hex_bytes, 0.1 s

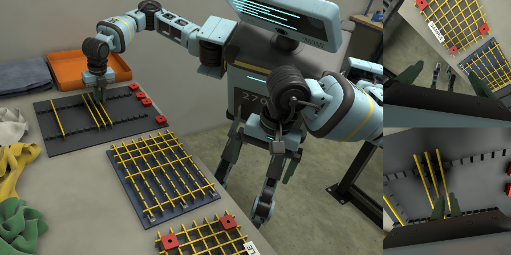R -292 664 996, -1 100 0, 85 0 53, 13. L 207 473 483, 0 100 0, -91 0 42, 110. Base. Camera 730, 6 61 79, 99 -10 0

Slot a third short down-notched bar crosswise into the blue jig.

800800800800800800E0E800800800800800800000800800800
